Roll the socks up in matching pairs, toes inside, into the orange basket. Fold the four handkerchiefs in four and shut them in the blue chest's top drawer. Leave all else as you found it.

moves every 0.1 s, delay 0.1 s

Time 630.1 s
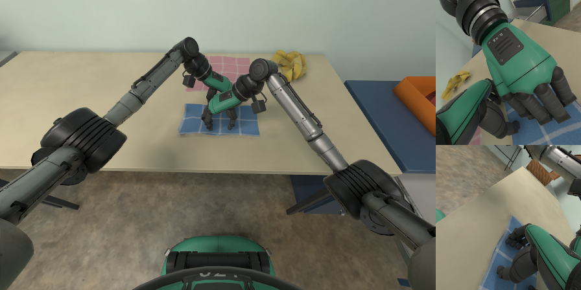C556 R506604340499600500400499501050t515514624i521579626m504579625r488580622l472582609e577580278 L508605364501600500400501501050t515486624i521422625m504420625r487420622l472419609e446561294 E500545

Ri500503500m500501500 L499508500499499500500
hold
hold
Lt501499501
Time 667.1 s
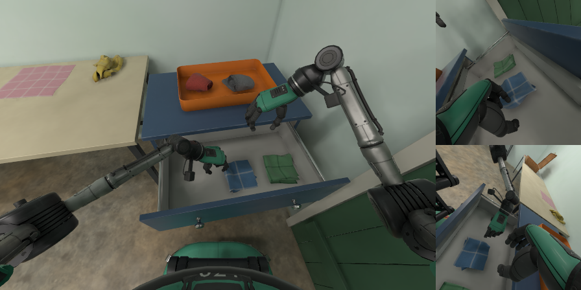C554 R540593336500600500400500499045t515517625i521577626m504577625r487578622l472579609e595579271 L505645325506600501402506481022t515481624i516432625m506457574r490460566l479461559e419585266 E500545

L513501502500500503500t500493499i500504499m500501500r500500499
L513501502500500503500t501479495i503520494m500500497r500500497l500500498
L513502501500500503500t500501500i500497500m500501500r499500500l500501500
L512502501m500500501r500500501
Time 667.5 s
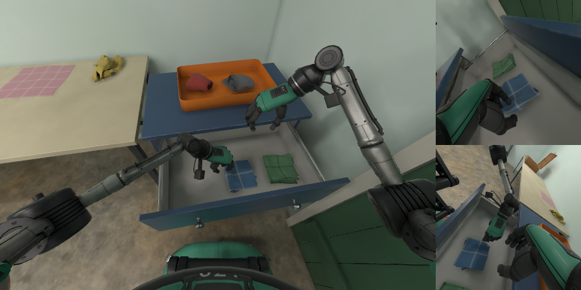C554 R540593336500600500400500499045t515517625i521577626m504577625r487578622l472579609e595579271 L510646326502600500402502481006t516469623i516440623m506457573r490460565l479460559e424586269 E500545

L508503501500500501500i498487503
L504505501
L501506500
L501505500
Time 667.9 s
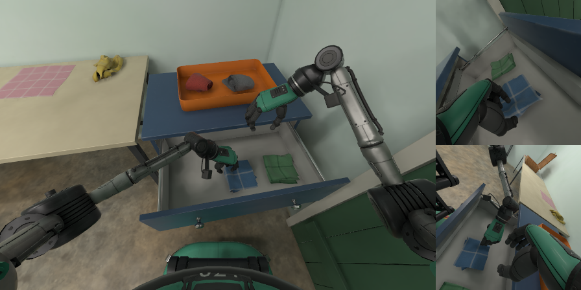C554 R540593336500600500400500499045t515517625i521577626m504577625r487578622l472579609e595579271 L514647327500600500402500481018t515477624i515430625m506457574r490460566l478461559e428587270 E500545

L501505500
L501506500
L501508499
L500510500
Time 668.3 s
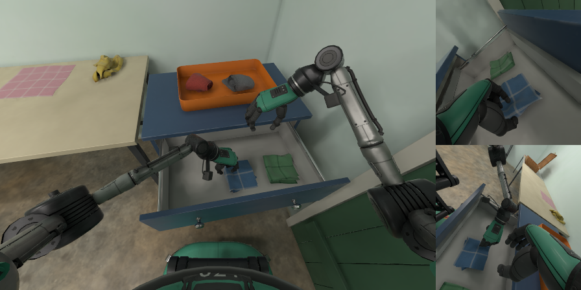C554 R540593336500600500400500499045t515517625i521577626m504577625r487578622l472579609e595579271 L514650327500600500402500481019t515477624i515430625m506457574r490460566l478461559e429587270 E500545

L500511500
L500510500
L499510500
L500511500
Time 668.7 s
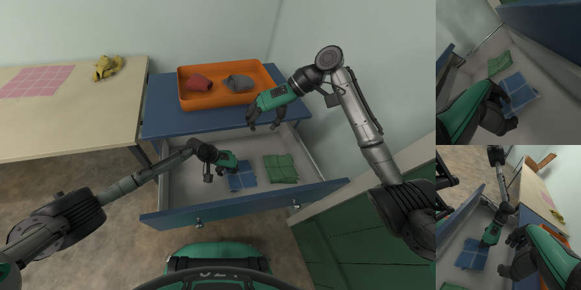C554 R540593336500600500400500499045t515517625i521577626m504577625r487578622l472579609e595579271 L514654327500600500402500481019t515477624i515430625m506457574r490460566l478461559e431588269 E500545

L500511499
L500510499
hold
hold
